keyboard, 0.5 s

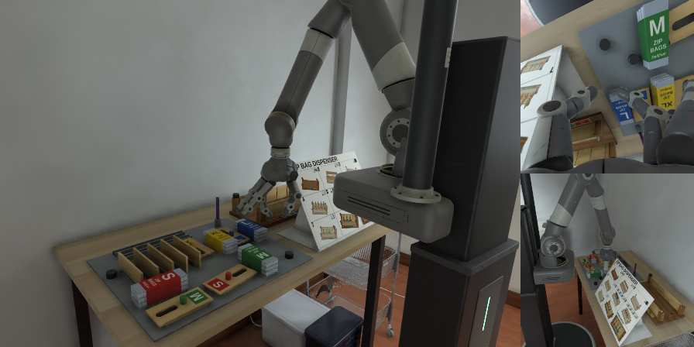R 62 361 985, -1 100 0, -94 -1 -35, 33, tips 0 -29 176, 30 125 157, 0 27 178, -30 122 160. Base. Camera 493, 0 24 97, 100 -2 0

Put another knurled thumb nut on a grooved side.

> d23 f51 s58 i1 q58
